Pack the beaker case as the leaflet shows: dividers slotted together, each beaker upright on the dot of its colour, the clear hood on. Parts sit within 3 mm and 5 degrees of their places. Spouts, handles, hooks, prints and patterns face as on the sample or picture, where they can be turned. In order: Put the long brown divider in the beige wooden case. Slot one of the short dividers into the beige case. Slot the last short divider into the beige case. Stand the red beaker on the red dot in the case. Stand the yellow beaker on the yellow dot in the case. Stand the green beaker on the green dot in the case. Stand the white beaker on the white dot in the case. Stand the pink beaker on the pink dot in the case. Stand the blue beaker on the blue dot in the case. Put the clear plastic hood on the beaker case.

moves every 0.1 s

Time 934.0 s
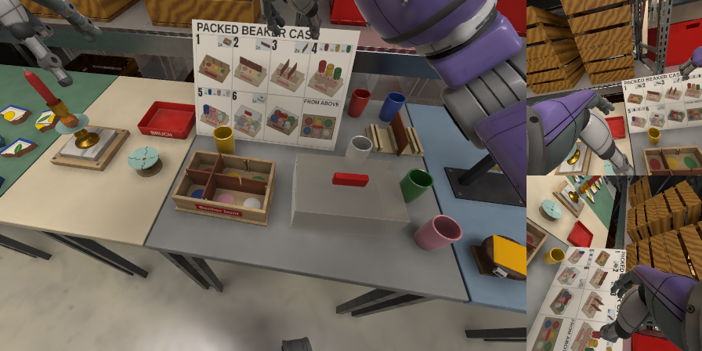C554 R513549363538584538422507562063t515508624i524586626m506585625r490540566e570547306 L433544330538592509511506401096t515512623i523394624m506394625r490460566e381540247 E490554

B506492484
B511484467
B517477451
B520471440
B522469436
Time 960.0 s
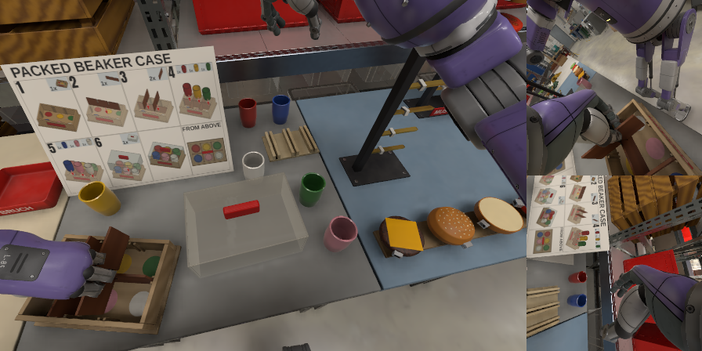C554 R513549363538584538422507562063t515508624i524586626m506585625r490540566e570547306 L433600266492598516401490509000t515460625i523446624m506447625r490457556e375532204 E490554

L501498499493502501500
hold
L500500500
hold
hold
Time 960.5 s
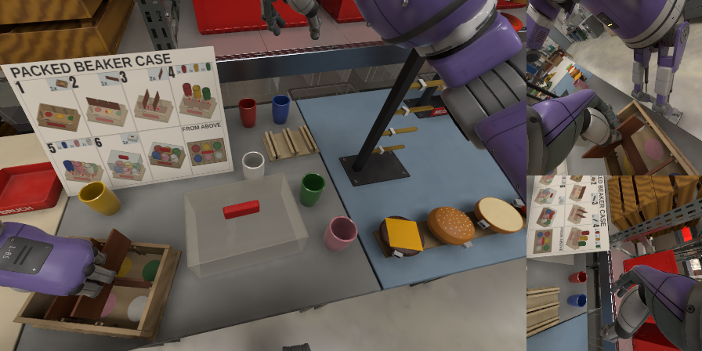C554 R513549363538584538422507562063t515508624i524586626m506585625r490540566e570547306 L433599266491599510401490512000t515460625i523446624m506447625r490457556e375534207 E490554

L500500496500501501500
L501500493500502501500
hold
L500500498
hold
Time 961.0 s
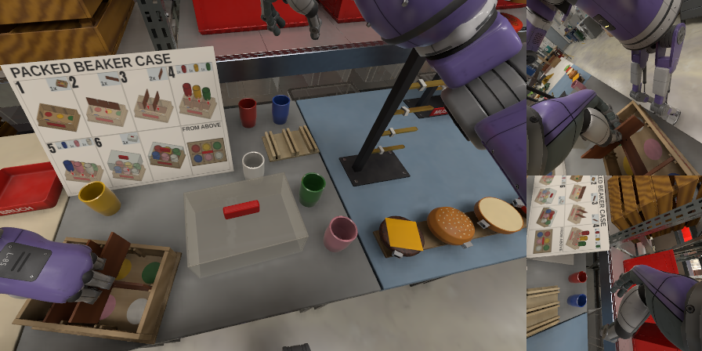C554 R513549363538584538422507562063t515508624i524586626m506585625r490540566e570547306 L433599264491599510401489513000t515460625i523446624m506447625r490457556e375533206 E490554

hold
hold
Rt505502501i500503499m500501500
Rt531519499i501518497m500512501r500499507
Rt552543487i501534490m500529501r499508533 Li498508497m499508496
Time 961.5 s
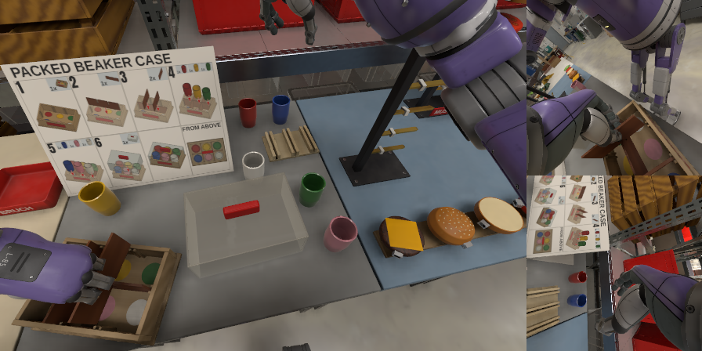C554 R514549363538584538422507562063t536518625i525598624m506593626r490539571e570547306 L433600264491599510401489513000t515460625i523446624m506447625r490457556e375533206 E490554

Rt548564468i502543480m499549490r495550553
Rt517571456i501532481m498547481r493594530
Rt488556462i501518486m498534479r494593494
Rt481530480i500509491
Rt490508496i500504497m500505496r499518485
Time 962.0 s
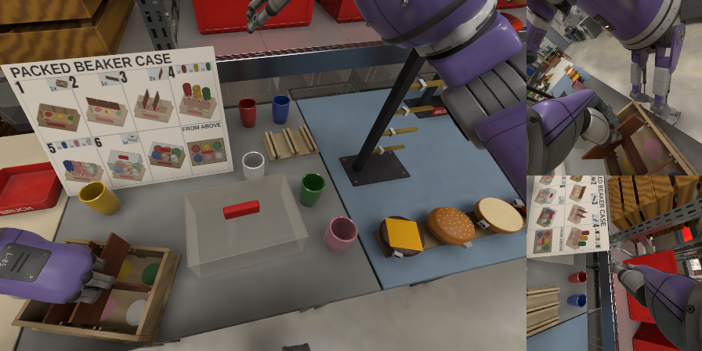C554 R513549363538584538422507562029t559602575i526640601m504651605r483642600e570547306 L433600264491599510401489513000t515460625i523446624m506447625r490457556e375533206 E490554

Rt497497505i501495505m500475516r500495504
Rt494489513i502484514m500419517r503446522
Rt485483516i503479515m501395476r506403499
Rt478482512i501478513m501425440r507411455
Rt482490505r510453443
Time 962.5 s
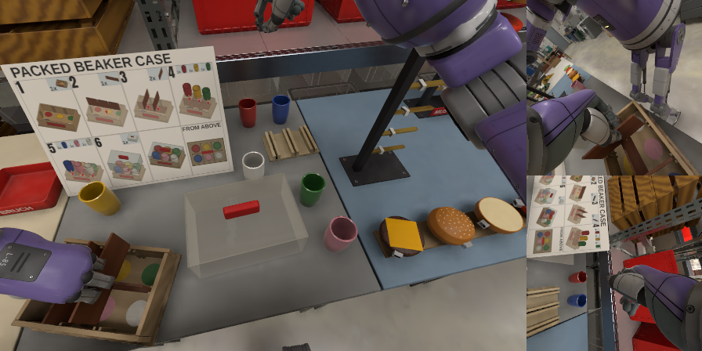C554 R513549363538584538422507562000t538583594i529615619m505540577r491539583e570547306 L433600264491599510401489513000t515460625i523446624m506447625r490457556e375533206 E490554

Rt491494501i500493504r502491465
Ri500497502m500500494r499500487
Rt500497502r499501494
R498502497500498500500t500498501 L500500503500499500500
R494505493499495501500 L500500508500497500500
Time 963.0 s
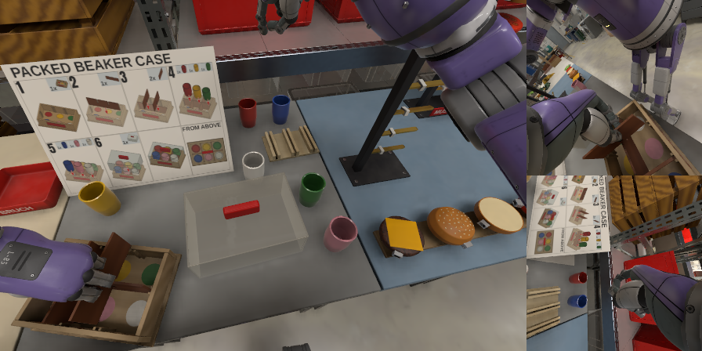C554 R513550362537584539420507560000t534579595i529610621m505540564r490538559e570547306 L433600265491599510401489512000t515460625i523446624m506447625r490457556e375533207 E490554

R488510486498490501500t499499500r500500499 L499499513500495500500
R481517479497486502500 L498499514501494500500
R476521473496484502500 L499500514501493500500
R473523470496483502500 L499500514500493500500
R472524469496482502500 L498500513500494501500
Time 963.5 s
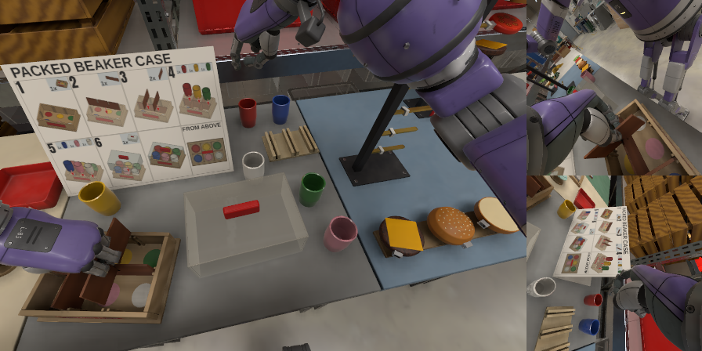C554 R500560349523588543407507535000t533578595i529610621m505540564r490538559e571555304 L432599272490599509401490501000t515460625i523446624m506447625r490457556e374536210 E490554

R471524469495482502500 L498500513500494501500m500509495
R470525468495482501500 L499500514501494500500
R470525468495482501500 L499500514501494500500
R471525468495481501500 L499500513500494500500
R471525469495482500500 L499499513500494500500
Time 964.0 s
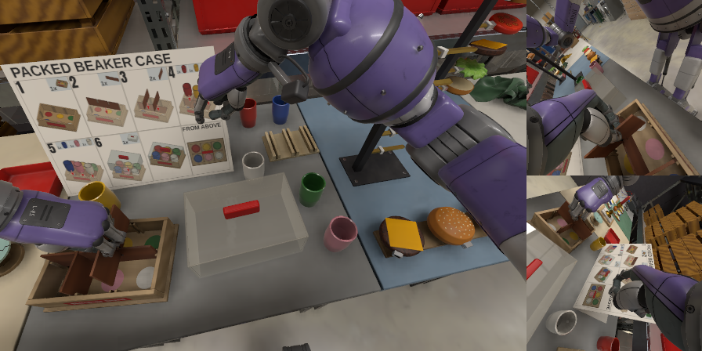C554 R483574331507592540400507500000t533578595i529610621m505540564r490538559e566564302 L431600279488599507401489489000t515460625i523446624m507447625r490457556e374538215 E490554

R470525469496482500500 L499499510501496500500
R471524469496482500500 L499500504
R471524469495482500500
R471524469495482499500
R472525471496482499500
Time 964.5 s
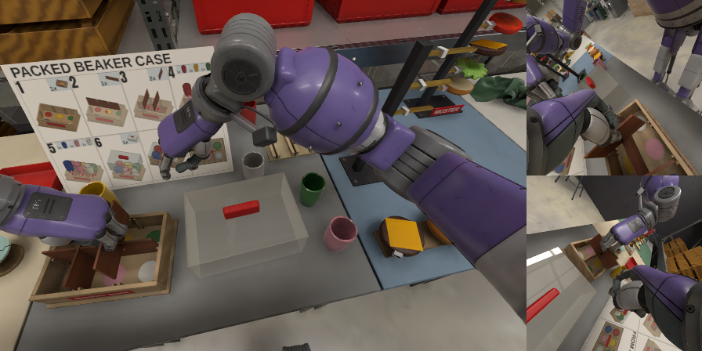C554 R467587314496594532406507466000t533578595i529610621m505540564r490538559e557571300 L431600281488599508401489487000t515460625i523446624m507447625r490457556e374539216 E490554

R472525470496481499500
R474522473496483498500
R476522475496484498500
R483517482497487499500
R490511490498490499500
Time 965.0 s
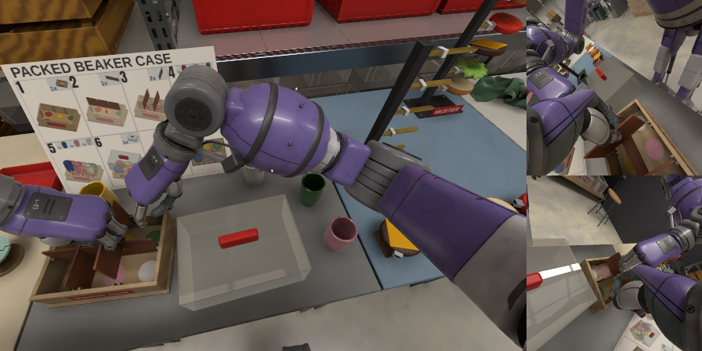C554 R455598301490597524420507440000t533578595i529610621m505540564r490538559e545576298 L431600281488599508401489487000t515460625i523446624m507447625r490457556e374539216 E490554

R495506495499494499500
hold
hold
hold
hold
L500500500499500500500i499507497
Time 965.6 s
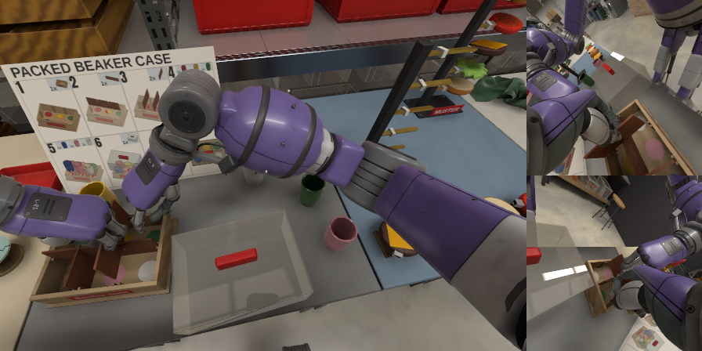C554 R454599300490597523422507437000t533578595i529610621m505540564r490538559e543576298 L431600281488599508401489487000t515460625i523446624m507447625r490457556e374539216 E490554

hold
hold
R499505497
R498509493
R498510493
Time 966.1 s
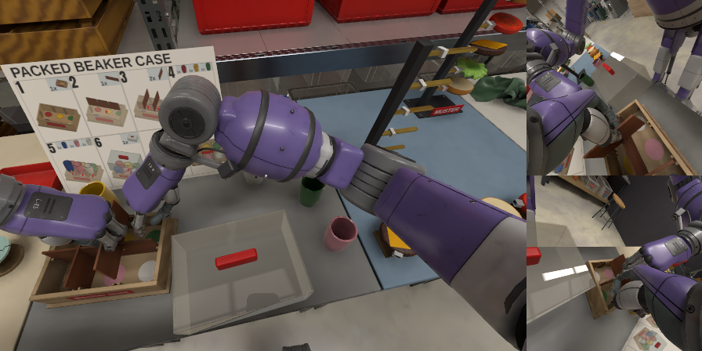C554 R453601299490597523422507437000t533578595i529610621m505540564r490538559e543577297 L431600281488599507401489487000t515460625i523446624m507447625r490457556e374539216 E490554

R499510496
R500510499
R500509500
R500509500 L500499500
R500510500i500499500
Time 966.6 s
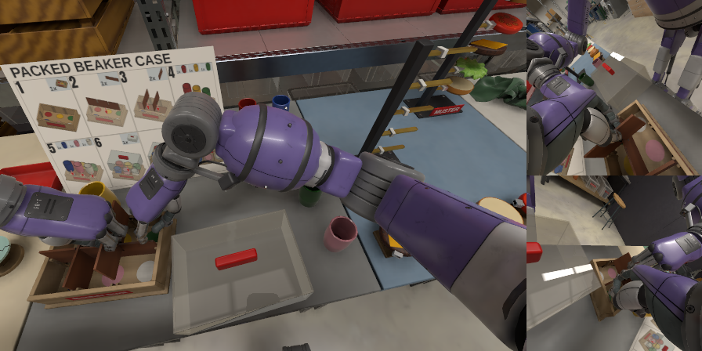C554 R453606298490597523422507437000t533578595i529611621m505540564r490538559e544579295 L431600281488599507401489487000t515460625i523446624m507447625r490457556e374539216 E490554

R500511500
R500512500500500499500
Ri501496502
hold
Ri502495502
